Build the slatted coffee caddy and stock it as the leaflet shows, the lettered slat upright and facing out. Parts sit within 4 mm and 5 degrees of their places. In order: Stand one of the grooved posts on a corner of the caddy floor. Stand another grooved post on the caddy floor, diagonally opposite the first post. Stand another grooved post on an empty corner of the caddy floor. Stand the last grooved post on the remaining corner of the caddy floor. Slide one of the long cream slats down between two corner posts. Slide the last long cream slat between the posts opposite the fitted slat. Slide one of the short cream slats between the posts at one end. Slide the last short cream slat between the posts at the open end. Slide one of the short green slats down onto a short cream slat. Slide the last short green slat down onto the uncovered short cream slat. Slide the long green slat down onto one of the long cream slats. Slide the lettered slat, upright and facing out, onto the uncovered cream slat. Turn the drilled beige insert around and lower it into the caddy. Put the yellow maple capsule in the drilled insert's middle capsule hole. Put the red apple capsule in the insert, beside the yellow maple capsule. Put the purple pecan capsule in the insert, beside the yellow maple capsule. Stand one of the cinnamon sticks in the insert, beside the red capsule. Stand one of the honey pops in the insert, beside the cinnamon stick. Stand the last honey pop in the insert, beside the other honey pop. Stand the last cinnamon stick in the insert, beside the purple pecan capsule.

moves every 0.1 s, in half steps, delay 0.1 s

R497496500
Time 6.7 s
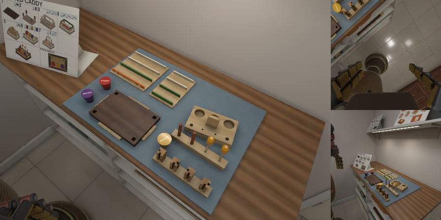C552 R461599244500600500533500406132e370481262

B502500501
B507498504
B515497508
B522495512
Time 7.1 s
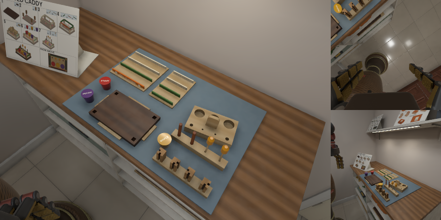C552 R462599246500600500534500406132e371481262

B528494516
B533493519
B537492521
B539492522
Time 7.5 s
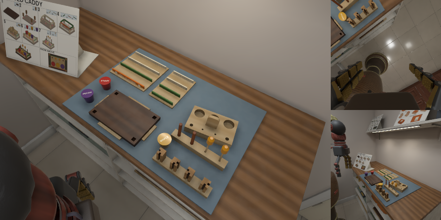C552 R477599254499600500539500408132e384481265

B540492522
B540492522
B539492521
B535493519
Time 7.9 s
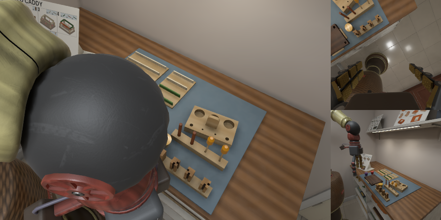C552 R495599266499600500545500411132e400481271

B530494517
B524495514
B518496510
B511497506
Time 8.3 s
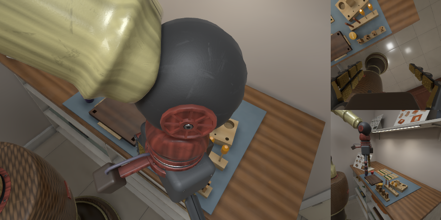C552 R507599275499600500549500413132e412480276

hold
hold
hold
hold
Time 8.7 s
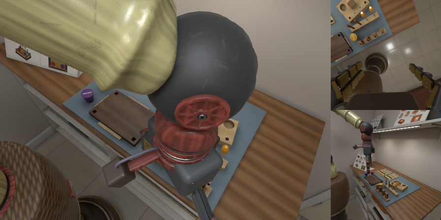C552 R508599276500600500549500413132e415480277

hold
hold
hold
hold
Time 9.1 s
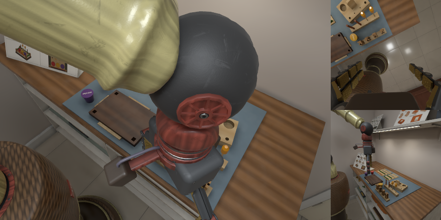C552 R508599276499600500550500413132e416481277

R497500503
R501504507500498500488
R507516517500492500500
R514530528500488500471
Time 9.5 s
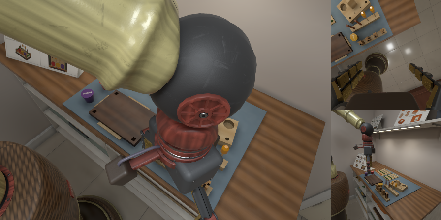C552 R509600277499600500551500414132e416481277

R519550539500484500500
R523564547501480499460
R523574550500480497460
R522578552500480497460
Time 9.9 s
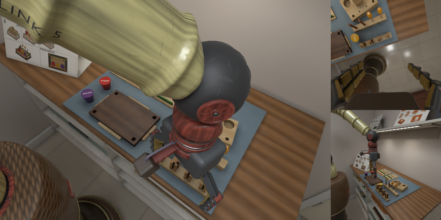C552 R514613286499600500561501421123e425484280

R524578554501478499460
R524578551501478499460
R524574551501478499460
R523570550500480497460
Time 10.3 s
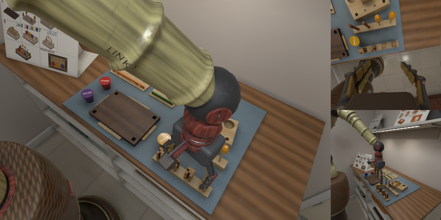C552 R520630297499600499573500432087e439491285

R519554542502484496460
R514538533503486497464
R507520520501490499500
R502508509
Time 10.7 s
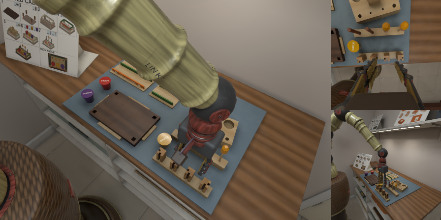C552 R524642306500600500581500441051e449498290

hold
R500498500501500499500
hold
hold
